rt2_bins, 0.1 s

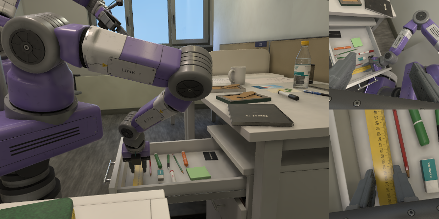R 340 -99 36, 32 30 -90, 68 -73 0, 33. L 441 65 539, -10 -80 -59, -89 -19 41, 94. Camera -202 -703 466, 74 63 -25, 64 -77 -4

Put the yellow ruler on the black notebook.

0 128 128 143 128 128 128 200 128 128 128 128 128 128 0
